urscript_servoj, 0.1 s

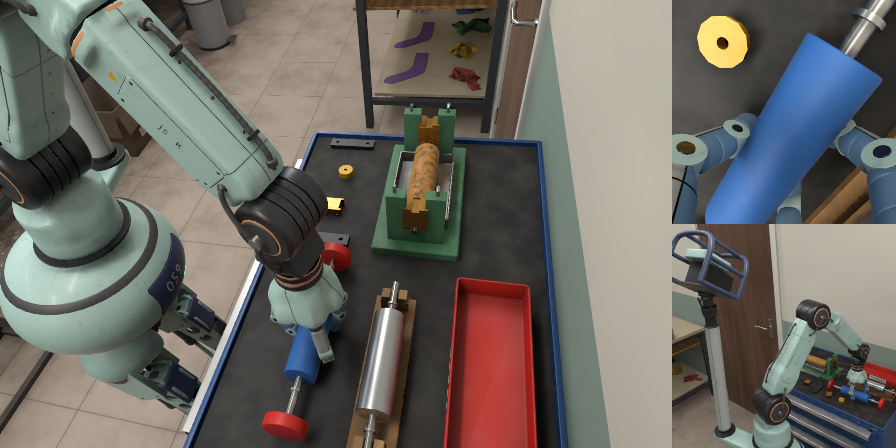R joints 25 26 109 3 41 -18, 424 -200 982, 0 0 -100, 99 -16 0, 40, tips 0 -28 151, 22 18 150, -21 18 150. Torso joints 319. Base. Camera 542 -523 1572, -13 67 -74, 99 6 -12
servoj([0.4383, 0.4622, 1.9032, 0.0444, 0.7114, -0.3061])
rq_move(184)
set_thumb([0.000, -0.028, 0.151])
set_index([0.022, 0.018, 0.150])
set_middle([-0.021, 0.018, 0.150])
set_torso([0.319])
set_base([0.000, 0.000, 0.0000])

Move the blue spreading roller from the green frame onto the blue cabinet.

servoj([0.4358, 0.4643, 1.9030, 0.0434, 0.7102, -0.3029])
rq_move(211)
set_thumb([0.000, -0.010, 0.145])
set_index([0.018, 0.012, 0.148])
set_middle([-0.017, 0.012, 0.148])
